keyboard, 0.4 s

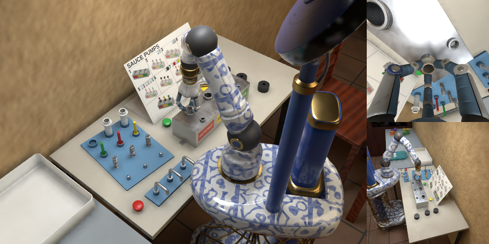R 11 1219 1258, -1 100 0, -38 0 -93, 25, tips 0 -19 146, 19 11 146, -18 10 146. Base. Camera 2153, -1 72 69, 100 1 0

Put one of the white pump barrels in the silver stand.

> a1 z4 thumb 0 -7 2 index 8 5 3 middle -8 4 3
